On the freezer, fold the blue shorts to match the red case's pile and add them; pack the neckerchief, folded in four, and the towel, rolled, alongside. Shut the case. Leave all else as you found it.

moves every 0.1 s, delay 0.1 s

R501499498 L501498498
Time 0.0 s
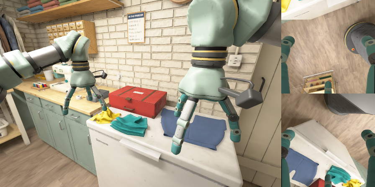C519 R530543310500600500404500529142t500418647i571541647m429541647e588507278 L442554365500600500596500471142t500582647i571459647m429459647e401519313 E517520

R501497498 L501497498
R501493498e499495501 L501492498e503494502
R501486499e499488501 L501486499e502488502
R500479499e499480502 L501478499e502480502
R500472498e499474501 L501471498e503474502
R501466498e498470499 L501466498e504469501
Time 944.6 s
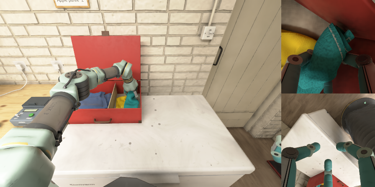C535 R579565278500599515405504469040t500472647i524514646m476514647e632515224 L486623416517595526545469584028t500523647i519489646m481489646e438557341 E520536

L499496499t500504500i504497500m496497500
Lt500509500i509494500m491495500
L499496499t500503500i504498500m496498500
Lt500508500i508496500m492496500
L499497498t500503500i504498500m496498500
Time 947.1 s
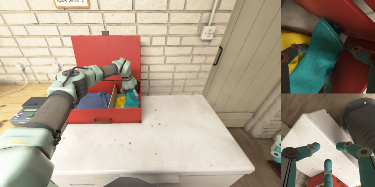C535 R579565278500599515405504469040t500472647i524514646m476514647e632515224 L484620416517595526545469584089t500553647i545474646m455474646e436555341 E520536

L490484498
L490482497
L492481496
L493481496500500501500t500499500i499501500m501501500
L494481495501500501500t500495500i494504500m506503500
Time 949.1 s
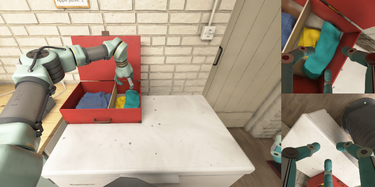C535 R579565278500599515405504469040t500472647i524514646m476514647e632515224 L478592406508594533547467582063t500541646i534481646m466481646e423536337 E520536

L500487490t500498500i496502500m504502500e501488498
L500490492501500501500t500499500i501499500m499499500e502491499
L499493495
Li502499500m498499500
hold
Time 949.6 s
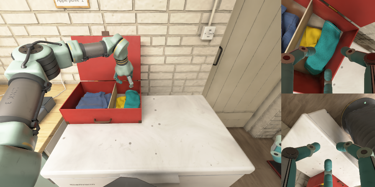C535 R579565278500599515405504469040t500472647i524514646m476514647e632515224 L478588403507594535547466582061t500539646i533481647m467481646e421532335 E520536

hold
L499499498500503500500t500501500i501500500
L498499498500506499500t500502500i502499500m498499500
L496500498500511498500
L495501499499515498500t500503500i502499500m498498500
L494502499499519497500i502499500
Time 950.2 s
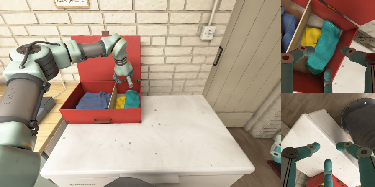C535 R579565278500599515405504469040t500472647i524514646m476514647e632515224 L477588403509594534551466579064t500540646i535480647m465480646e419533335 E520536

L494503499499521497500t500503500i502498500m498499500
L493505499500522496500i502499500
L494506499500522496500t500503500i503498500m497499500
L494506499500522496500i502499500
L495507498499522497500t500502500i503499500m497498500
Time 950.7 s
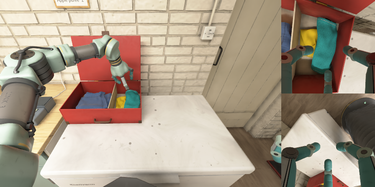C535 R579565278500599515405504469040t500472647i524514646m476514647e632515224 L475590403523593528570464561070t500543646i537478646m463479646e414537334 E520536

L495508499499522497500
L495509499499522497500t500502500i502499500m497498500
L496510499500522496500m498499500
L496509499500522496500t500503500i502498500m498499500
L497510499500522496500
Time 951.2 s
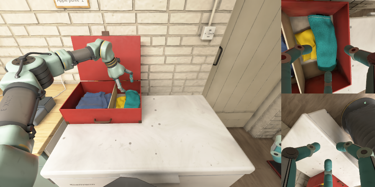C535 R579565278500599515405504469040t500472647i524514646m476514647e632515224 L474594403534592518584461537077t500546646i540477646m460477646e413541334 E520536

L497510499499522497500t500503500i503498500m498499500
L499511499499523497500m498499500
L499510500500522497500
L500511499500516497500
L499512499500510498500
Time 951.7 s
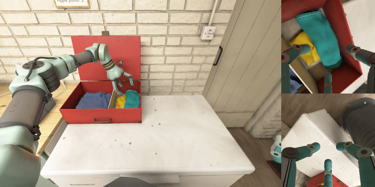C535 R579565278500599515405504469040t500472647i524514646m476514647e632515224 L473599402542590505590457510083t500549646i543475646m458475646e417545336 E520536

L499513498
L499515498
L500516498
L500518499
L500519499
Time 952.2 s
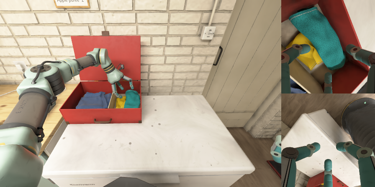C535 R579565278500599515405504469040t500472647i524514646m476514647e632515224 L473605402544590501590456502083t500549646i543475646m457475646e418549337 E520536

L500520499
L500521498
L500521498
L500521498
L500520499
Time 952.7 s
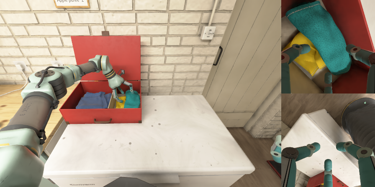C535 R579565278500599515405504469040t500472647i524514646m476514647e632515224 L473613402544590501590456502083t500549646i543475646m457475646e419554337 E520536

L500517499
L500514499
hold
hold
hold
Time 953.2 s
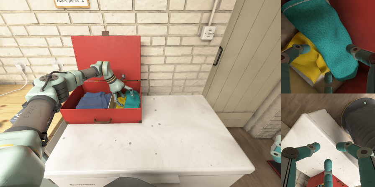C535 R579565278500599515405504469040t500472647i524514646m476514647e632515224 L473621402544590501590456502083t500549646i543475646m457475646e419558337 E520536

hold
L500499498
L501500498
L503501498
L504501498
L505500499
L505499499
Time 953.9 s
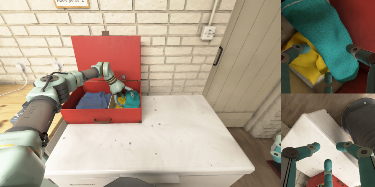C535 R579565278500599515405504469040t500472647i524514646m476514647e632515224 L474622402544590501590456502083t500549646i543475646m457475646e420558337 E520536

L506499499
L506499498t500499500i499500500
L507498498500500499500
L507498498i499501500m501501500
L507498499m501500500
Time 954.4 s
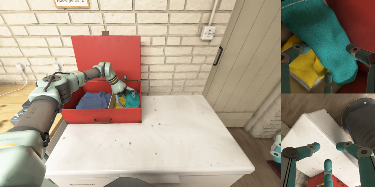C535 R579565278500599515405504469040t500472647i524514646m476514647e632515224 L476622402544590501590456502083t500549646i543475646m457475646e421559338 E520536

L506499499
L506499499m501500500
L505498498
L505498498500500499500
hold
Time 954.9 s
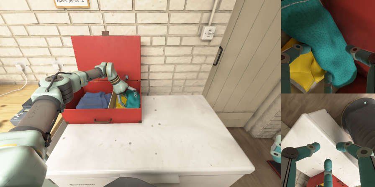C535 R579565278500599515405504469040t500472647i524514646m476514647e632515224 L479622403545589501589455502081t500549646i542476646m458475646e423559338 E520536

hold
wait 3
L501498499t500497500i497502500m503502500
L502499499501500499500t500494499i492505499m508505499
L504499499501500498500t500499500i499501500m501501500
L504499499500500497500t500495500i494504500m506504500
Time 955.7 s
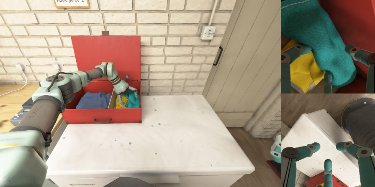C535 R579565278500599515405504469040t500472647i524514646m476514647e632515224 L480622403546589501589454502076t500546646i540477646m461477646e423559338 E520536

L504498499500500497500t500498501i500500501m500500501
L505498500500500497500t500497500i495503500m505503500
Lt500499500i500500501m500500501
L504499499500500498500i499500500m500501500
Li501499500m499500500
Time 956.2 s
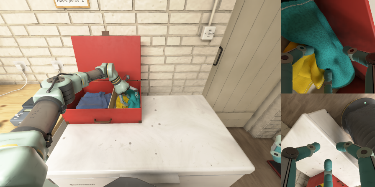C535 R579565278500599515405504469040t500472647i524514646m476514647e632515224 L482622403549587501587451502067t500542646i535480647m465480647e424560338 E520536

hold
hold
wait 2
L497498499
L493497499
L489496499500500501500
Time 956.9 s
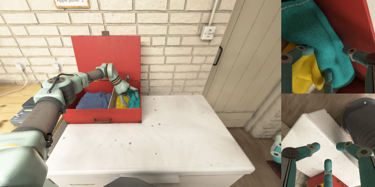C535 R579565278500599515405504469040t500472647i524514646m476514647e632515224 L483622403550587501587450502068t500542646i536479647m464479647e424561339 E520536

L487495498
L488493498500500502500
L490491498500500502500
L493488498500500503500
L494485499
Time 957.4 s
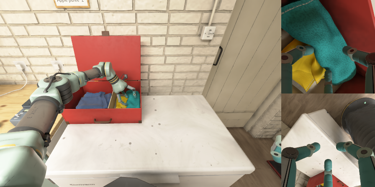C535 R579565278500599515405504469040t500472647i524514646m476514647e632515224 L478620403549587501587451502068t500542646i536479647m464479647e422559338 E520536

L496481500500500502500
L496479500500500502500
L497479500500500502500
L498478499500500503500
L499479499500500503500
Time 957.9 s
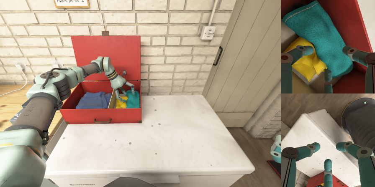C535 R579565278500599515405504469040t500472647i524514646m476514647e632515224 L476613404546589501589454502068t500542646i536479647m464479647e421555338 E520536

L500479499500500503500
L500481499500500503500
L500481499500500504500
L500481499500500504500
L501481499500500504500
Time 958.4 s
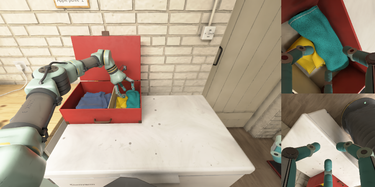C535 R579565278500599515405504469040t500472647i524514646m476514647e632515224 L476606404542591501591458502068t500542646i536479647m464479647e423549338 E520536

L502481499500500503500
L502481499500500503500
L502481499501500503500
L502483498500500504500
L503485498
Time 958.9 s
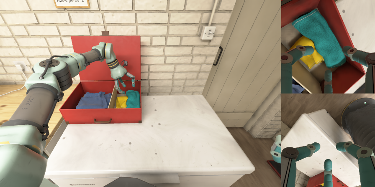C535 R579565278500599515405504469040t500472647i524514646m476514647e632515224 L476599404537593501593463502068t500542646i536479647m464479647e426544339 E520536

L502488498500500502500
L501492499
hold
hold
hold
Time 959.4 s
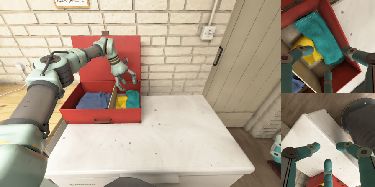C535 R579565278500599515405504469040t500472647i524514646m476514647e632515224 L477594404535594501594465502068t500542646i536479647m464479647e428541339 E520536

L498494498502501502500m499499500
L496488498505502503500t500501501i501500500
L492479499509503504500
L489473500512504505500t500502500i502499500m498499500
L487469501514504506500
L487466502515505507500t500503500i503499500m497498500
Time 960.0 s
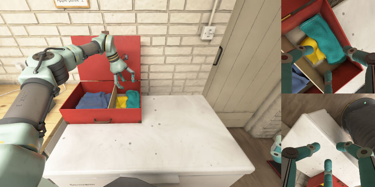C535 R579565278500599515405504469040t500472647i524514646m476514647e632515224 L475589405531595507595469497070t500543647i537479647m463479647e424538337 E520536

L486466504515505508500t500502500i502499500m498499500
L486465505516505508500t500503500i503499500m498498500
L486466505516505508500i502499500
L486466505516506508500t500502500i502498500m498499500
L485467506516506508500
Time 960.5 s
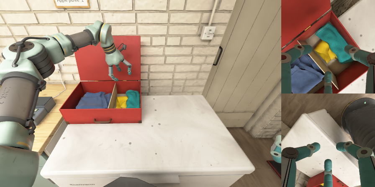C535 R579565278500599515405504469040t500472647i524514646m476514647e632515224 L469576407522594526597482485077t500547647i540477647m460477647e417530333 E520536

L484468507515505508500t500502500i502499500m498499500
L484469508514504508500
L484469509513504508500t500502500i502499500m498499500
L485469510512504508500
L484470511512503508500t500502500i502499500m498499500
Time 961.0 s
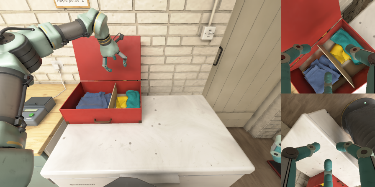C535 R579565278500599515405504469040t500472647i524514646m476514647e632515224 L463563411514588544597497475082t500549647i542476647m458476647e413524329 E520536

L484470513512503508500
L484470514512503508500t500502500i502499500m498499500
L484471515512503508500
L484471516512503508500t500502500i502499500m498499500
L484472517512504508500
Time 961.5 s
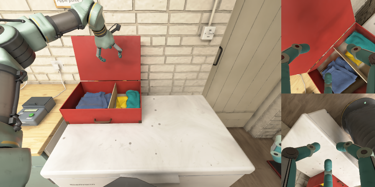C535 R579565278500599515405504469040t500472647i524514646m476514647e632515224 L456551418507581558595512471086t500551647i544475647m456475647e412519327 E520536

L483473518512504508500t500502500i502499500m498499500
L483473519512503508500
L483473520512503508500t500502500i502499500m498499500
L484474520511503508500
L484477519510503507500
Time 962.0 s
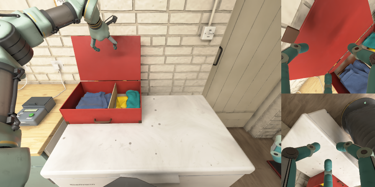C535 R579565278500599515405504469040t500472647i524514646m476514647e632515224 L449540426501571571591528470091t500554647i546473647m454473647e413517326 E520536

L487481515509502506500
L490485512507502504500
L494490507505501503500
hold
hold
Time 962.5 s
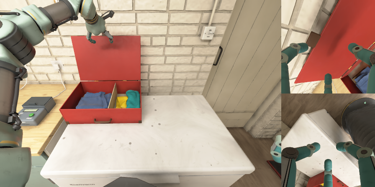C535 R579565278500599515405504469040t500472647i524514646m476514647e632515224 L444533433499562578588538471093t500554647i547473647m453473647e414517327 E520536

hold
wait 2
L499499501
L499499504
L499499508
L500499510
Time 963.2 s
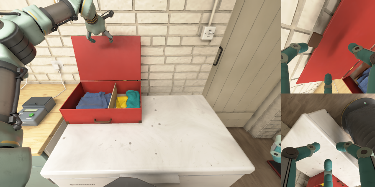C535 R579565278500599515405504469040t500472647i524514646m476514647e632515224 L444532434498561579587539471093t500554647i547473647m453473647e415517327 E520536

L499500512
L500501513
L500501514
L499501513
L499502512
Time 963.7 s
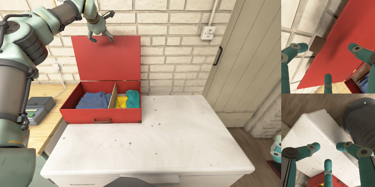C535 R579565278500599515405504469040t500472647i524514646m476514647e632515224 L443533440498562579587539471093t500554647i547473647m453473647e421518330 E520536

L499502511
L500503511
L499504510
L500505509
L499506509
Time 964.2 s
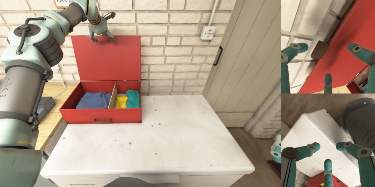C535 R579565278500599515405504469040t500472647i524514646m476514647e632515224 L443534445498562579587539471093t500554647i547473647m453473647e430520333 E520536

L500507508
L500510506
L500511502
L499511498
L499510496
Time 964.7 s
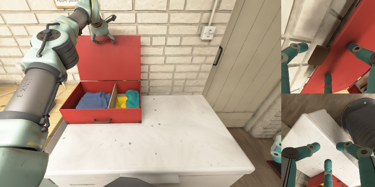C535 R579565278500599515405504469040t500472647i524514646m476514647e632515224 L443538450498562579587539471093t500554647i547473647m453473646e438523336 E520536

L498509496
L499506496
Lm500499500
hold
hold
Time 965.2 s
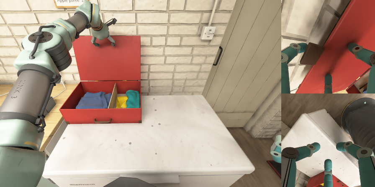C535 R579565278500599515405504469040t500472647i524514646m476514647e632515224 L443541449498562579587540472093t500555647i547473647m452473646e432525336 E520536

hold
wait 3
L500499497m500500501
hold
Lm500501501
hold
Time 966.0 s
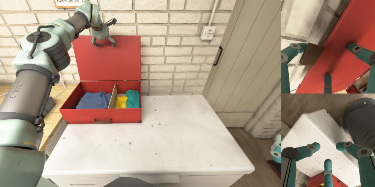C535 R579565278500599515405504469040t500472647i524514646m476514647e632515224 L443541449498562579587539471094t500555647i547473647m452472647e432524335 E520536

Lm501501500
hold
L499499497
L499499496t500497500i495503500m504502500
L500498494t500495500i493504500m505503500
L500496491t500494500i492504500m506503500
L500494489t500494499i494503499m505503499
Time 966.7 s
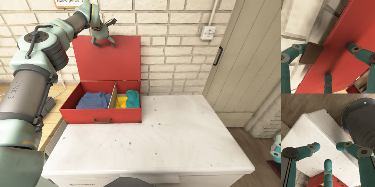C535 R579565278500599515405504469040t500472647i524514646m476514647e632515224 L443541448498562579587539471085t500551647i543475647m455475647e430524335 E520536

L500493487t500499500i502499500m500500499
L500493486t500499500i499501500m501500500
L500494485t500501500i502499500
L500494485i499500500
L500494485t500496500i495503500m505503500
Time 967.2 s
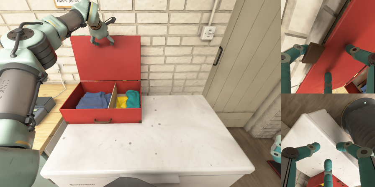C535 R579565278500599515405504469040t500472647i524514646m476514647e632515224 L443539444498561579587539471080t500548646i541476647m458476647e424522332 E520536

L500495485t500495500i493504499m506504499
L500495485t500494500i493504499m507504499
L500495486t500495500i494504499m506503499
L500495486t500494499i494504499m506503499
L500495486t500495500i495503500
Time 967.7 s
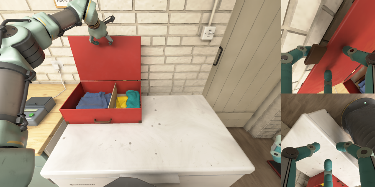C535 R579565278500599515405504469040t500472647i524514646m476514647e632515224 L443538438498561579587539471064t500542646i534480646m466480646e417520330 E520536

L500495485t500494499i494503499m505503499
L500496485t500499501i501499501m499500501e492494494
L500496485
L500496486t500501501i501499501m498499501
L500497486500500499500t500496499i495503499m504503499
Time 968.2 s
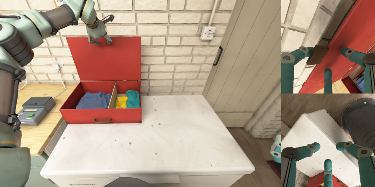C535 R579565278500599515405504469040t500472647i524514646m476514647e632515224 L443536433498561579587540471058t500538647i532481646m468482646e412518326 E520536

L500497486500501498500t500497500i499501500m502501500
L500497485t500497499i497502499m504502499
L500497485501501498500t500499501i500500501m500500501
L500497485501500498500t500498500i497502500m503502500
L499498486501500497500i499500501m501500501
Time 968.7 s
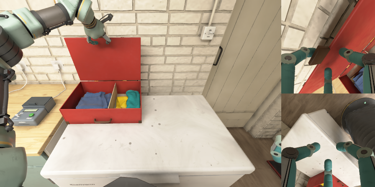C535 R579565278500599515405504469040t500472647i524514646m476514647e632515224 L444536428500561579588538471051t500534646i529483646m471483646e407517323 E520536

L500497486t500497499i497502499m503502499
L500497487t500501500i501500500m499500500
L500498489500500498500t500497499i496502499m504502499
L500499491t500495499i494503499m506503499
hold
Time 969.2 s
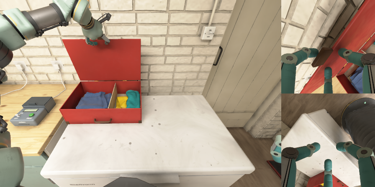C535 R579565278500599515405504469040t500472647i524514646m476514647e632515224 L444535423502560580589535471045t500532646i526485646m474485646e403518321 E520536

L500498496t500502501i503499501m497499501
hold
hold
hold
hold
Lm500499500
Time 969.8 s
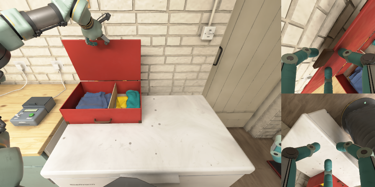C535 R579565278500599515405504469040t500472647i524514646m476514647e632515224 L444535422502561580589535471048t500532646i527485646m472484646e402518320 E520536

hold
L500498499
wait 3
L500499495501501500500t500498499i497501499m503501499
L500499491501501499500t500495499i494503499m506503499
L499499486501501498500t500495499i493504498m507504498
L499499482501501497500i496502499m504503499
L499500479501502496500t500501501i501500501m499500501
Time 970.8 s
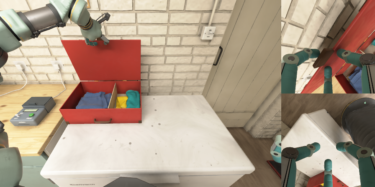C535 R579565278500599515405504469040t500472647i524514646m476514647e632515224 L444535420503560580589534471039t500528646i523487645m476486645e400518319 E520536

L499501477501502495500t500498500i497502500m503501500
L500502475501502495500t500497499i496502499m504502499
L500503473501503495500i496502499m504502499
L500505472500503495500t500496499i496502499m504502499
L499506472500504495500t500498500i498501500m502501500
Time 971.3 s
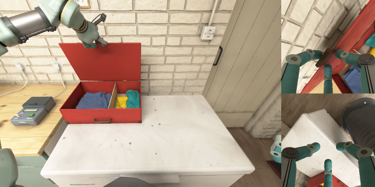C535 R579565278500599515405504469040t500472647i524514646m476514647e632515224 L444536412509558581590529469031t500525645i519489645m480489645e392521314 E520536

L500507471500504496500t500498500i498501499m503501499
L500509471501505496500i499501500m502501500
L500510470501505496500t500498500i498501499m503501499
L500512470501505496500t500499500i499500500m501501500
L500513471501505496500t500498500i498501500m503501500
